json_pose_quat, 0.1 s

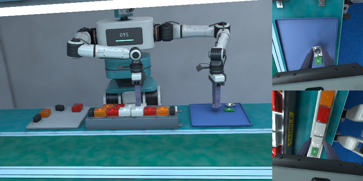R 351 70 61, 0 0 -100, -100 0 0, 53. L 394 465 44, 1 1 -100, -100 -7 -1, 33. Base. Camera 1877 176 659, -94 -7 -33, -5 100 -7
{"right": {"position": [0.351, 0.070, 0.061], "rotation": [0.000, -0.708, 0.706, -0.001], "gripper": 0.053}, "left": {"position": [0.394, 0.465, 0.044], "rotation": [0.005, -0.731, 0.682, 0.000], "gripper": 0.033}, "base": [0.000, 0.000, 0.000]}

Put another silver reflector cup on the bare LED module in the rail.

{"right": {"position": [0.345, 0.027, 0.069], "rotation": [0.001, -0.770, 0.638, -0.001]}, "left": {"position": [0.390, 0.427, 0.056], "rotation": [0.005, -0.725, 0.688, -0.001], "gripper": 0.024}}
